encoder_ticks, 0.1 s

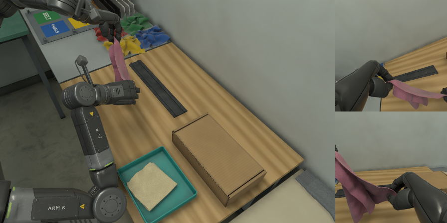R joints 62 20 -41 119 23 -98 90, 528 -35 213, 35 54 -77, 90 -41 13, 0, tips 16 46 121, 21 57 125, 4 55 124, -13 52 122, -28 54 110. L joints 128 24 -96 87 80 -87 79, 559 87 328, 10 -5 -99, -96 -27 -9, 0, tips 10 -50 120, 18 -54 126, 4 -57 126, -13 -48 122, -27 -51 109. Torso joints 257. Base. Camera 298 -649 841, 36 55 -76, 84 -54 0
2756,2273,1580,3407,2313,929,3071,0,16,46,121,21,57,125,4,55,124,-13,52,122,-28,54,110,3500,2325,959,3041,2954,1055,2943,0,10,-50,120,18,-54,126,4,-57,126,-13,-48,122,-27,-51,109,257,0,0,2048

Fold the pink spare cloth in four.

2781,2280,1590,3397,2364,912,3026,0,17,58,116,20,45,120,4,52,123,-13,52,122,-28,54,110,3490,2362,974,3074,2966,1078,2910,0,19,-70,110,20,-36,117,5,-46,121,-13,-48,122,-27,-51,109,257,0,0,2048
